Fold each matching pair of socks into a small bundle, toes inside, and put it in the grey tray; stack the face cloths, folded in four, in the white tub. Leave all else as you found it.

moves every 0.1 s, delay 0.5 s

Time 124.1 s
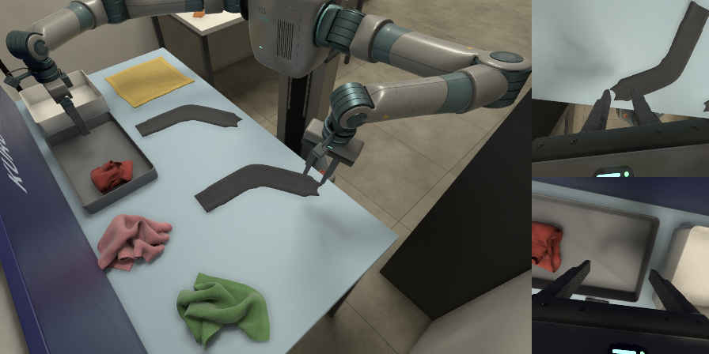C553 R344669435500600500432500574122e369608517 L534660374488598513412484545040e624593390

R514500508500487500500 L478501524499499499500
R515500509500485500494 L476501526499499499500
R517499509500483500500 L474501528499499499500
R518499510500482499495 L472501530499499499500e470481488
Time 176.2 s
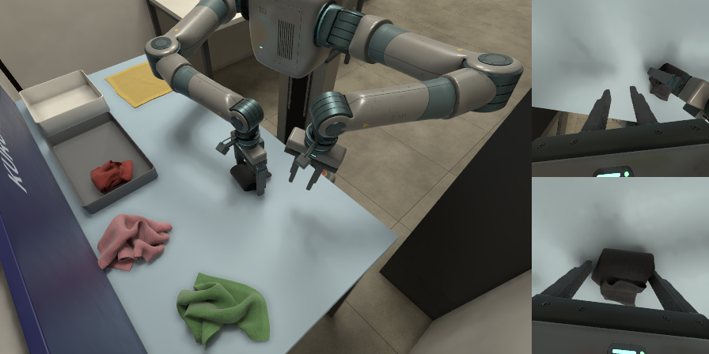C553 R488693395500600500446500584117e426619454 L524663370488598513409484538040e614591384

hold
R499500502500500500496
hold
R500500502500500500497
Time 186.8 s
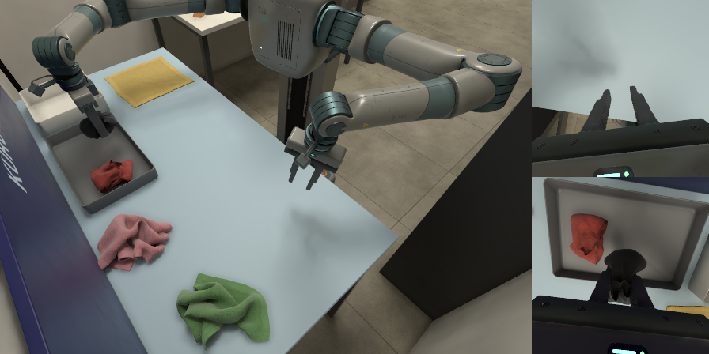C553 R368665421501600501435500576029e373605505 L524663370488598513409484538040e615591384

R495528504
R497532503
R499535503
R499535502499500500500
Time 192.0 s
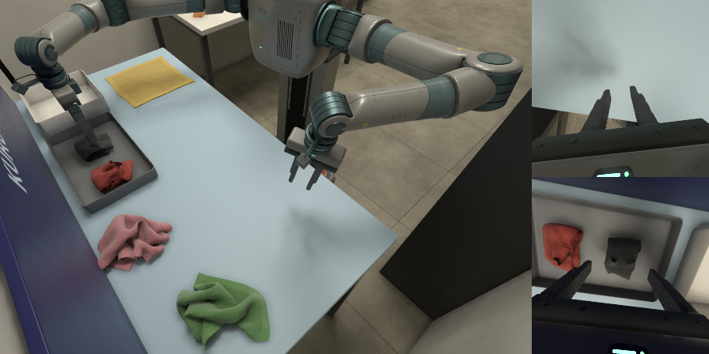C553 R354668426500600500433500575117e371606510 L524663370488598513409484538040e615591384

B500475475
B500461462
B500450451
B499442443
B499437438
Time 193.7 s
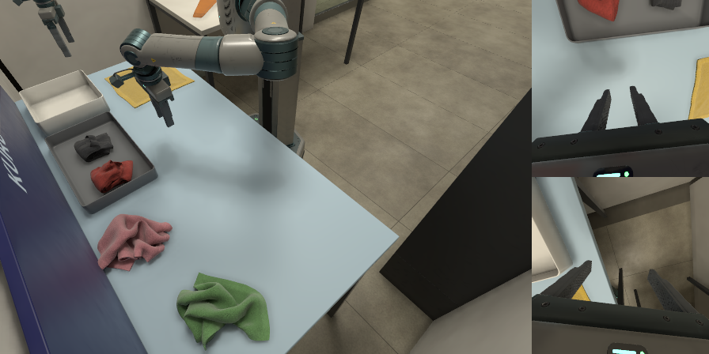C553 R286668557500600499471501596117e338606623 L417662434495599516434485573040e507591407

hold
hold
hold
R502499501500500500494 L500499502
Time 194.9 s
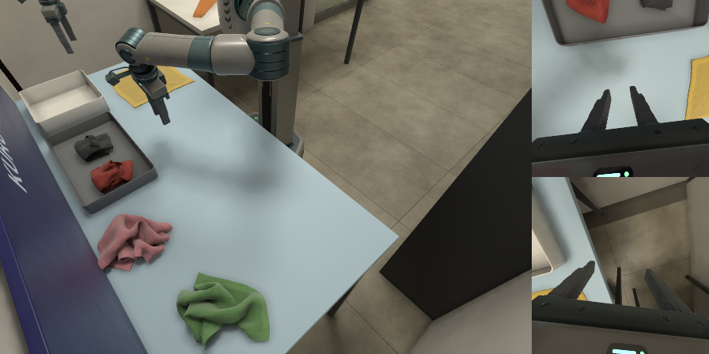C553 R290668559500600500470500595104e337607629 L414663438495599516434485574040e500590409

R552501511500493499500 L463503544498500500500e442485514
R554501511499493499494 L461503546498500500500e439486517
R556501511499492499500 L459503548498500500500
R558502511500492499493e505500521 L458503549498500500500
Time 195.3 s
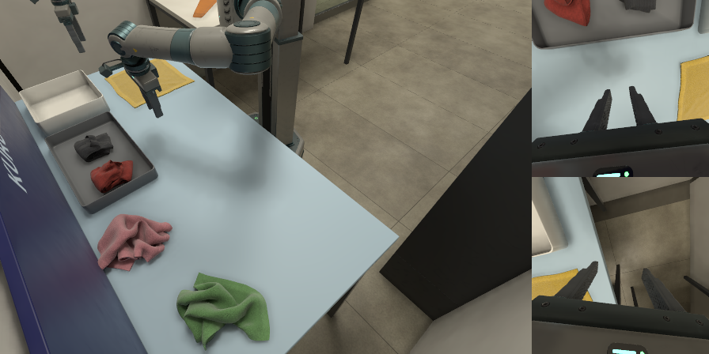C553 R300668561499600500465499594091e338607636 L406664446496599514434486574037e491587410

R559502511500492499500 L457503551498500500500
R560502511500492499493 L456504552498500500500
R559501511500492499500 L455504552498500500500e433493537
R559501511500492499494 L455504553498500500500
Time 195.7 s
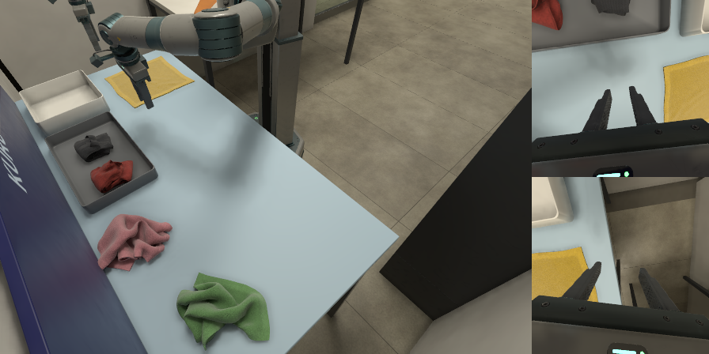C553 R317669564499600500457500590078e340609646 L393665461497599512434489574037e470581415

R557501511500492499500 L455504553497500500500
R556501510500492499493 L455504553497500500497
R554501510500492499500 L456503553
R552501509500493499494e500499500 L456503552498500500500e445503550
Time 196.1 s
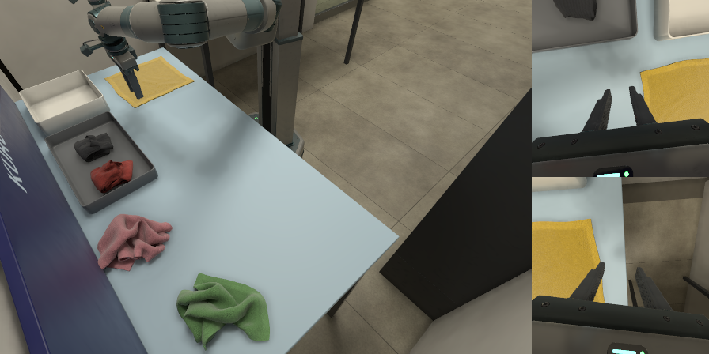C553 R333670567499600500451500587064e341608651 L381666475497599510434491574037e455578421

R548501508500494499500 L457504550498500500500e449504551
R545501508500494499493 L458503549498500500500e452506552
R541501507501494499500 L460503548498500500500e456508552
R536501506501495500493 L461503546498500500500
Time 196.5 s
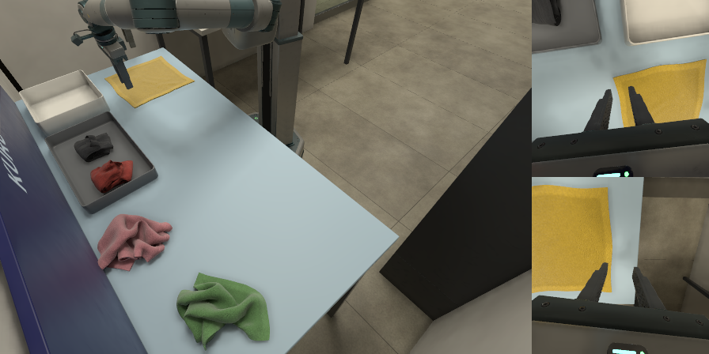C553 R350670570499600500444500583051e342609654 L367668491498600507434494575034e435577434

R531500505501496500500 L463503544
R525500504500497500500 L465503540498500501500
R517500503 L468503538498500501500
L470502535
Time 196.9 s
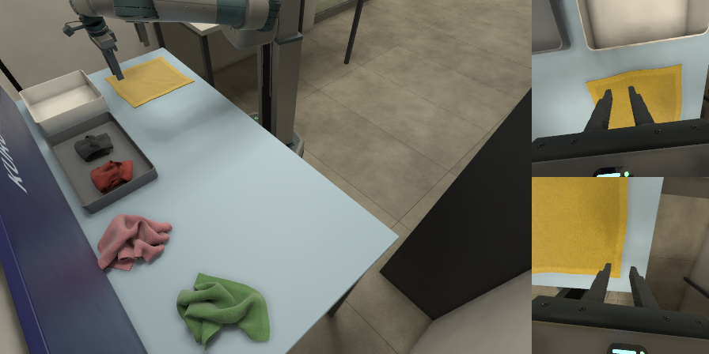C553 R366671573500600500437500578038e342608654 L352669508500600504434497575034e416578453

R505499500 L474501532498500500500e478511544
L477501528499500500497e481511540
L480501524e485508536
L484501519e488508529
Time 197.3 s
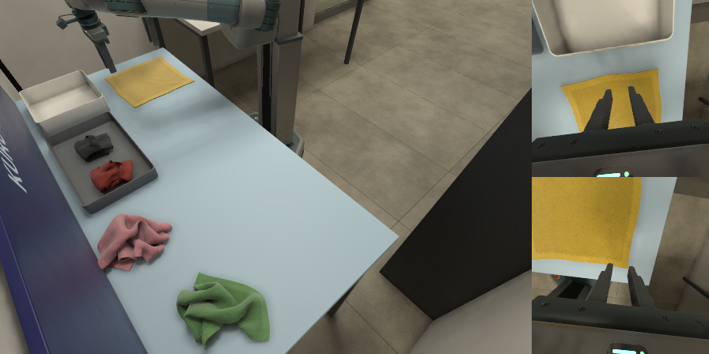C553 R374671574499600500434500575031e342608652 L341670521500600502434498575034e405581468

L489500513e492508519
hold
hold
hold
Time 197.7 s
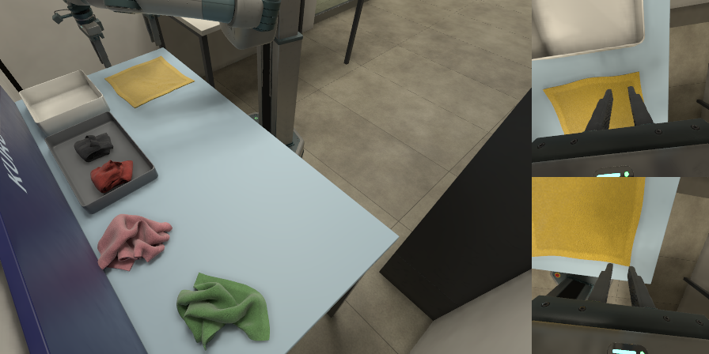C553 R375671575500600500434500575031e341608652 L333671529501600501434500575031e400584478

hold
hold
L502499499499500500500
hold
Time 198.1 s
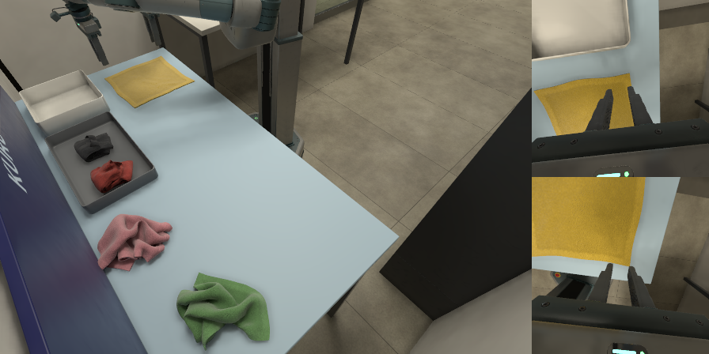C553 R375671575500600500434500575031e341608652 L330671533500600501434500575031e398585484

hold
hold
L501499500
hold
R502499498
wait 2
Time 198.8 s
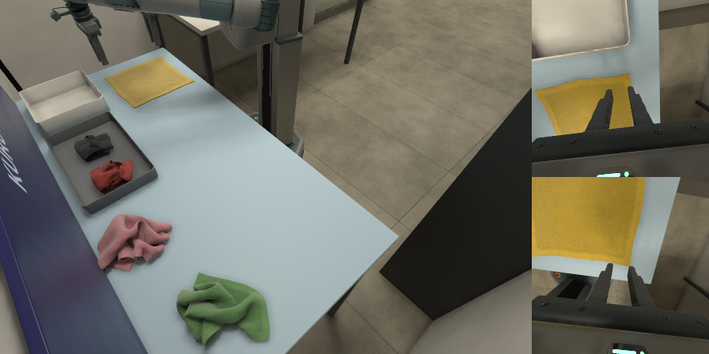C553 R375671575500600500434500575031e341608652 L330671533500600500434500575031e398585485

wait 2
R501504499 L501503499
R501509500 L501508499
R501515500 L500515499
R501519501 L499519499
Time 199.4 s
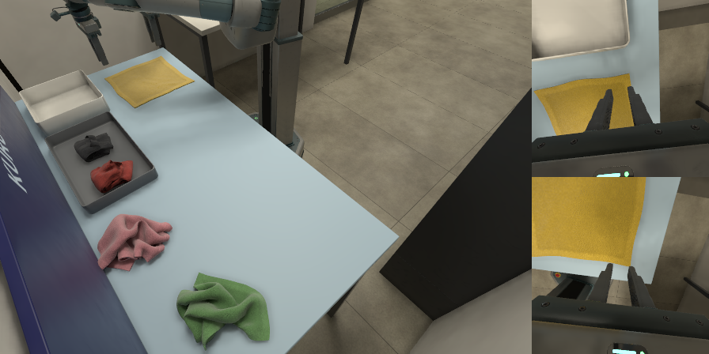C553 R375671574500600500434500575031e341608651 L329671534500600500434500575031e397585485

R500522501 L499522499
R500524501 L499524499
R500525501 L499525499
R501525500 L499525499
R501523500 L499523499
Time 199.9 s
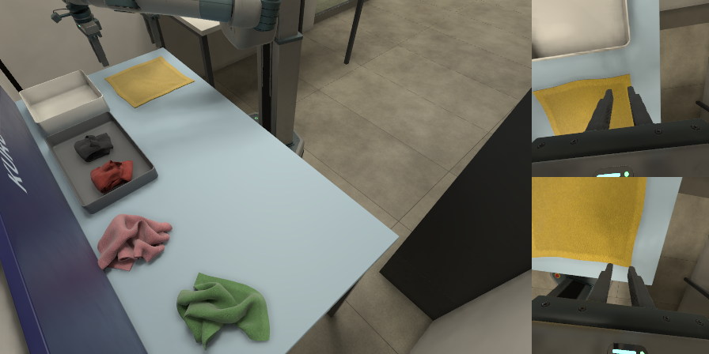C553 R375674574500600500434500575031e341611651 L329674533500600500434500575031e397588485

R501521500 L500521500e497515504
R501519500 L501519500e498511504
R501517500 L501517500
R501514500 L502514500
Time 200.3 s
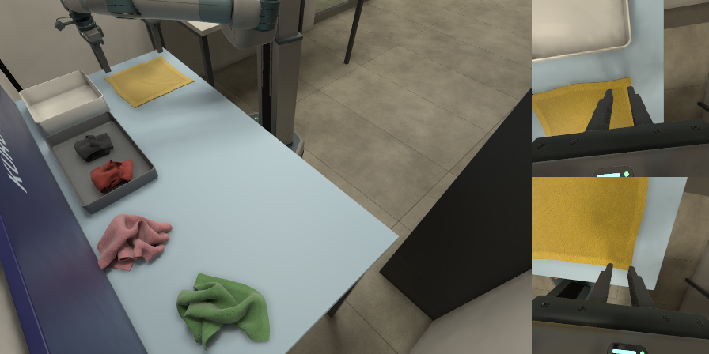C553 R374681575500600500434500575031e342615652 L329681533501600500434501575031e396592485

R501512500 L502511500
hold
R501504500500500500493 L501503499500500500494
R502503499 L502502498
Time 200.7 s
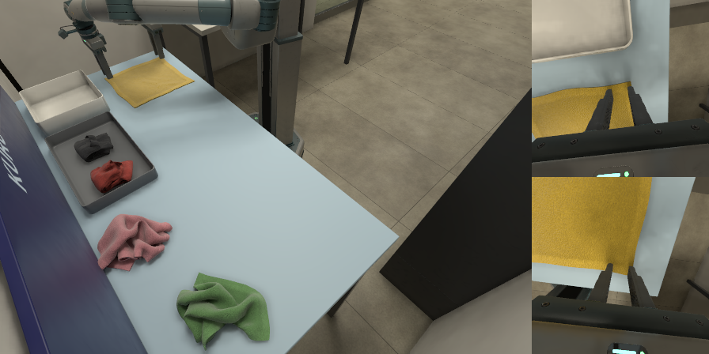C553 R374688575500600500434500575031e342620652 L328688533500600500434500575031e395596486

R502502498500500500490 L502501498500500500495
R503502497 L503501497
R504502497500500500492 L504501496500500500494
R504502496 L504501496
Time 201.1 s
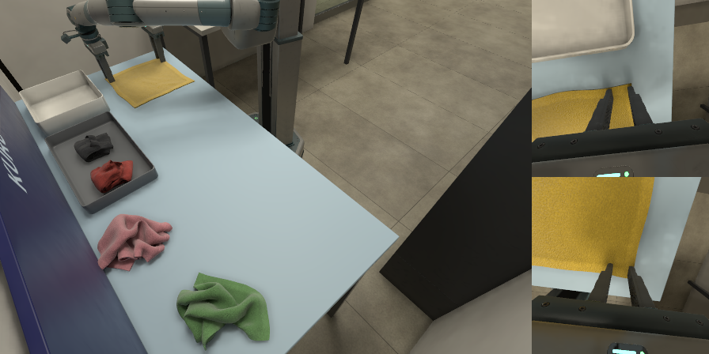C553 R374692575500600500434500575031e342622653 L328692533500600500434500575031e395598487

R504502496500500500497 L504502496500501500494
R505502496 L504501496
R505502496500500499496 L504502496500500500497
R505502496 L504501495
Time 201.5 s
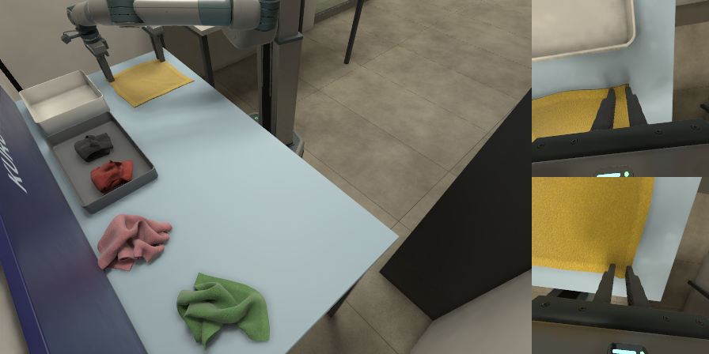C553 R375692575500600500434500575022e342622652 L328692533500600500434500575021e395598486

R505502496 L504501495500500500503
hold
hold
L502501498500500500497
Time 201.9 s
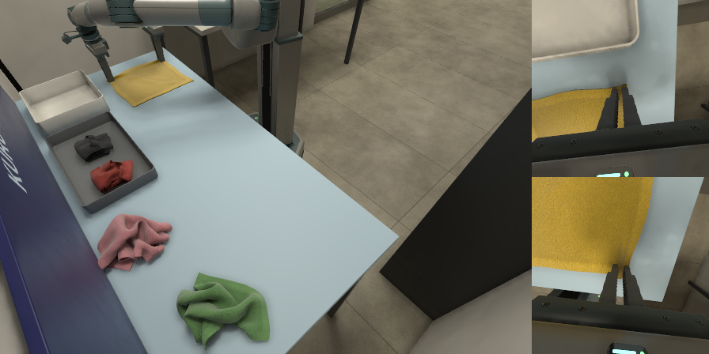C553 R375692574499600500434500575011e342623651 L329692532500600500434500575010e395598485

hold
hold
hold
hold
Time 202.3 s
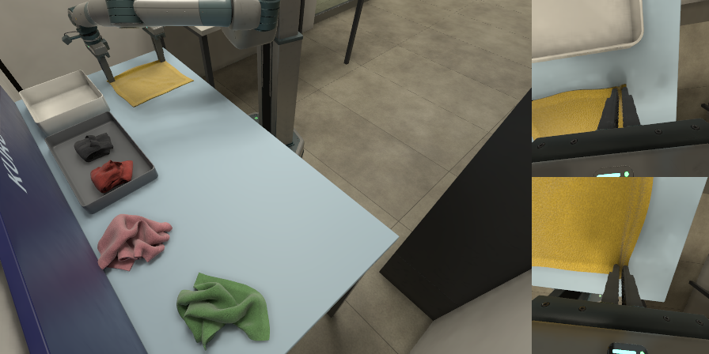C553 R376692573500600500434500575006e342623650 L330692531500600500434500575008e396598484

L502501499500500500490
hold
hold
hold
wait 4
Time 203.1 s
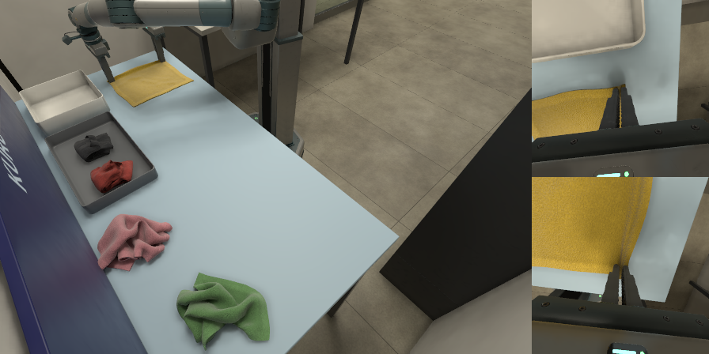C553 R376692572500600500434500575006e342623649 L330692531500600500434500575005e396597483

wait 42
R504495498502500501500 L503494497501500501500
R505487496503500502500 L505487495502500502500
R508481494504499503500 L507480493503500503500
R509477492504500504500e492481472 L509477491504500503500
R511477491504500504500 L511476490504500503500
R512478490504500504500 L512477489505500504500
R513478488505500503500 L513478488505500504500e515484472
R514478486505500504500 L515478486505500504500
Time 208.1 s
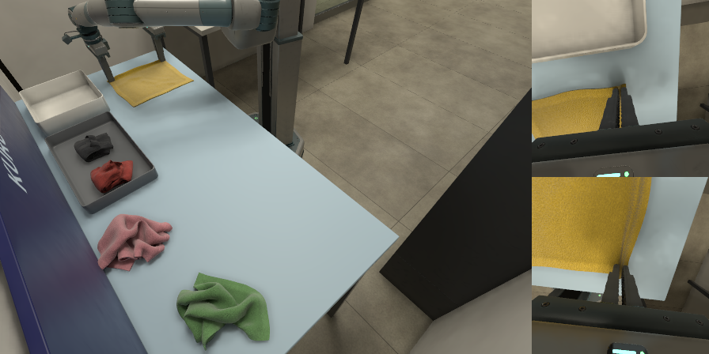C553 R377689572499600502434498575006e340621646 L331690530498600501434498575005e397595480

R516479484505500504500 L516479484505500504500
R518480482505500504500 L519480482505500504500
R520482481505500504500 L519482481505500504500
R521484480505500504500e503477445 L521484480505500504500
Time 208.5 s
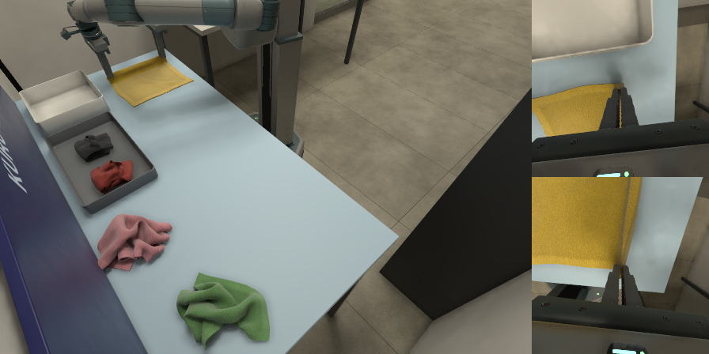C553 R380683569494600506434492575006e338615635 L334683527495600506434492575005e401590472

R522487479505500505500e506468443 L522487479505500504500
R522489478505500505500e509470442 L523489478505500505500
R523492478505500504500e512479443 L523492477505500505500
R523495478505500504500e514486444 L523494477506500505500
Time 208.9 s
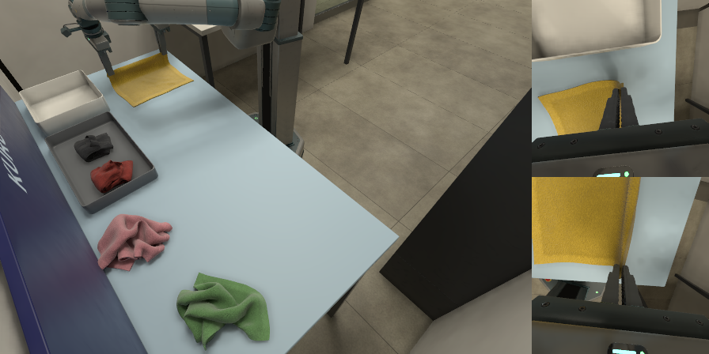C553 R384677564491599510435486575006e337611624 L338677523491599510435486574005e406586464

R523498478505500504500e516482446 L523498477506500504500
R523501478505500504500e519479446 L523501477506500504500
R523504478505500504500e520482448 L523504478505500504500
R522507479505500504500 L522507478505500504500
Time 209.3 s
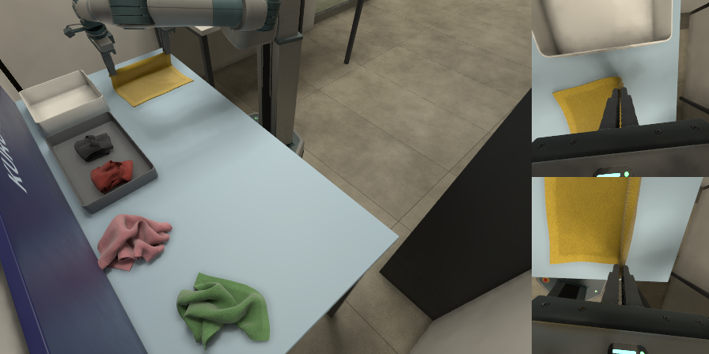C553 R390673558486598516436479573006e338603607 L344673516486598515435479573005e414583453

R521510481505500504500 L521510480505500504500
R519512482505500504500 L519512481505500504500
R518514483505500504500 L518514483505500505500e527516475
R517516485504500504500 L517515484505500505500e525515478
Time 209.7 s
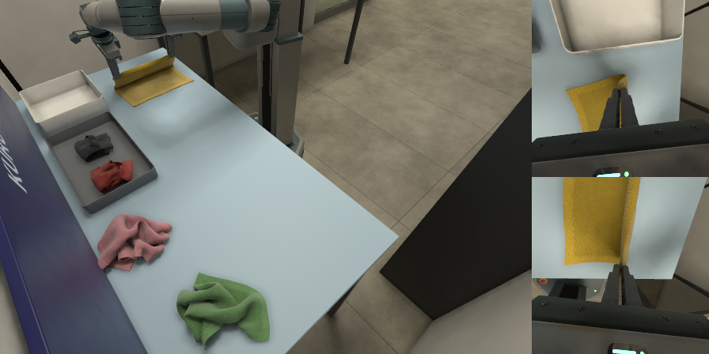C553 R397673551482596521437472572006e343597590 L351673509481596521436472572005e423584442

R515517487504500504500 L515517486504500505500
R514518488504500504500 L514518488504500504500
R512519490504500504500 L512519490504500504500
R510519491504500504500 L510518491504500504500
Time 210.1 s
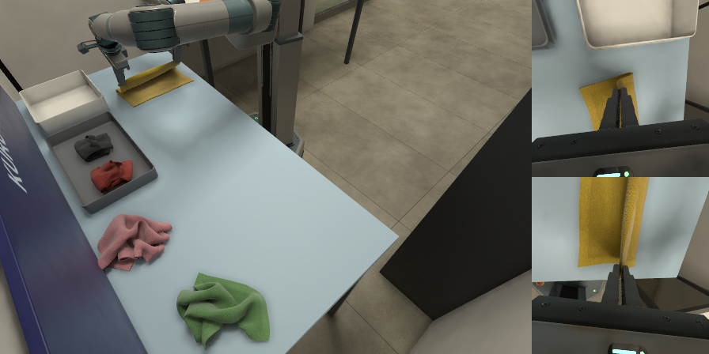C553 R404677544477593527438464570006e351595571 L358677502477593527438465570004e435588430

R509519492503500504500 L508518492504500504500
R507517494503500503500 L507517494504500503500
R505512497502500502500 L505512496
R503507499 L503507499
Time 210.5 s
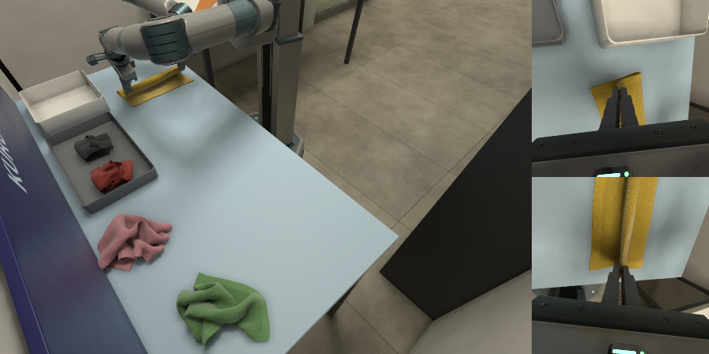C553 R408682540473591532440458568006e357599560 L362682497473591531440459568004e442593424

hold
L500500501500500501500
hold
hold
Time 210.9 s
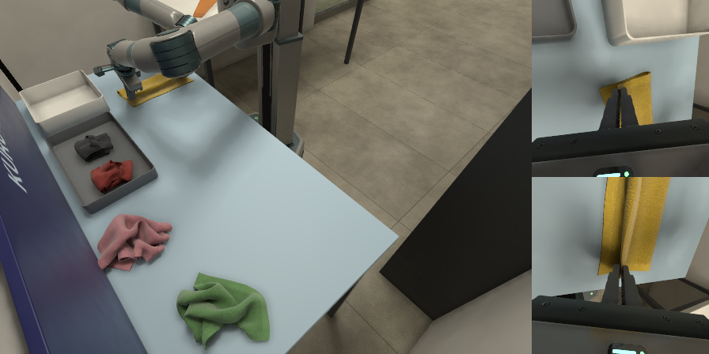C553 R410687537470589535442454567006e360602555 L364687495470589535441454567004e446597421

hold
hold
hold
R500499503
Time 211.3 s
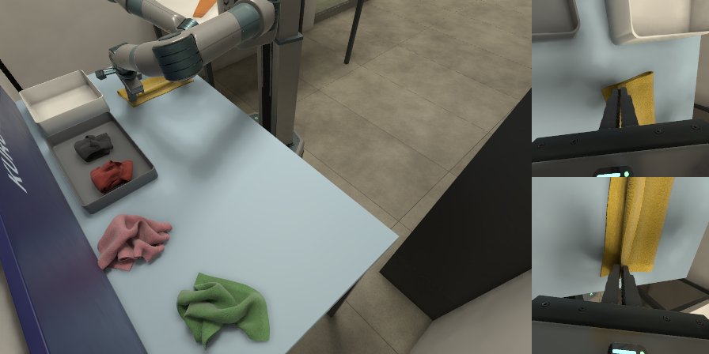C553 R411688537469588535442453566006e362604553 L365689495469588535442453566004e447599420

R500500504
hold
hold
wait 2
R501499501 L501499500500500500510
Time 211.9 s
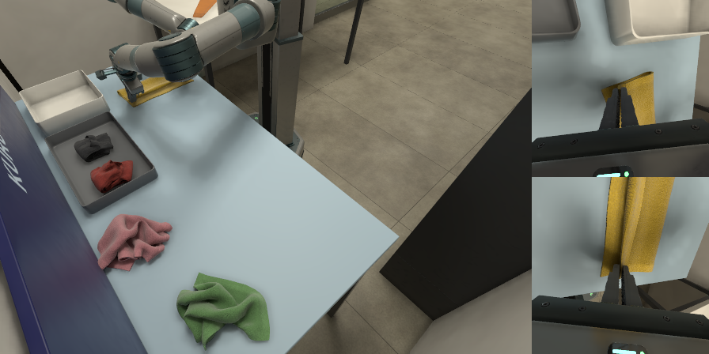C553 R411688537469588535442453566006e361604554 L365689495469588535442453566004e447599420

R502499500500500500506 L502499500500500500508
R502498499 L502499499
R503498498500500500507 L503498499500500500506
R503497498 L503497499
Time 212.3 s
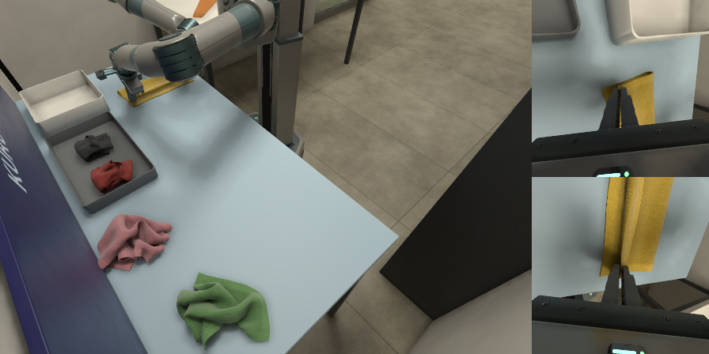C553 R410689537469588535442453566006e361604554 L365689495469588535442453566004e447599420

R503497498500500500507 L503496499500500500510
R503495498 L504495498
R504495497500500500503 L504494497500500500503
R505494496 L505494496
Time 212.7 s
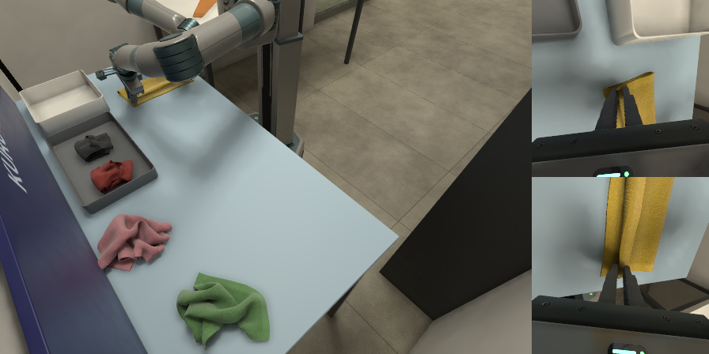C553 R411688537469588535442453566019e362604553 L365689494469588536442453566016e448599420

R506494495 L506494495
R508494493 L508494493
R509494492500500501505 L509493492499500500505
R509493492 L509493492
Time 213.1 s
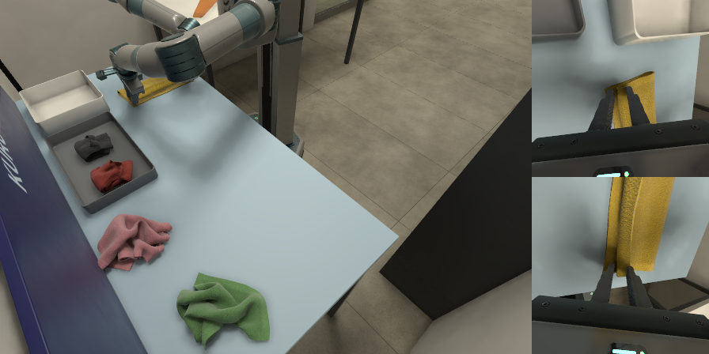C553 R412687536469588536442453566029e362603552 L366687493469588536442453566029e449599419

R508492493499499500504 L508492493499500500504
R507490494498498497500 L507490494498502499500
R505488494496495495503 L507487495496505499503e502488501
R505486495494492491500 L506485495493508498500
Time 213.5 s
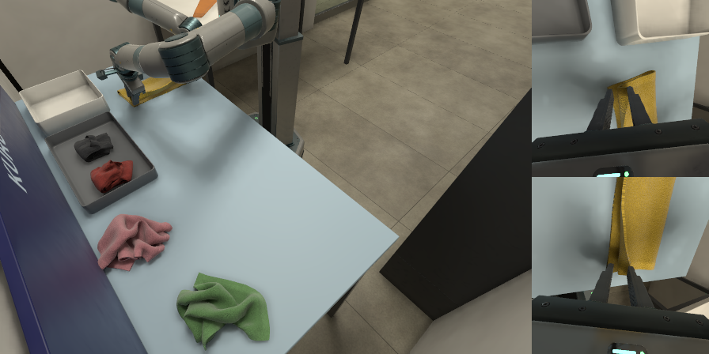C553 R413686534469588536442453566034e364603551 L368686491469588536442453566034e451598418

R505484495492489488504 L506483495490511497504
R506484496492489487500 L505484496489511497500
R505485496493490488500 L505485497490510497500
R504490498495493492500 L504490498493507498500
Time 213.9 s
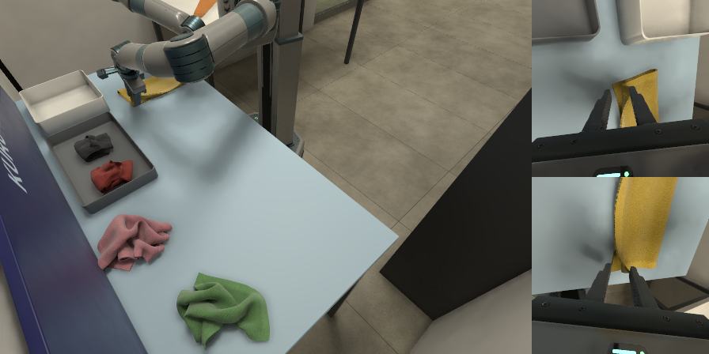C553 R416683531470589534440455566041e365601549 L370683488470589534443454568041e455596417

R502494499
hold
hold
hold
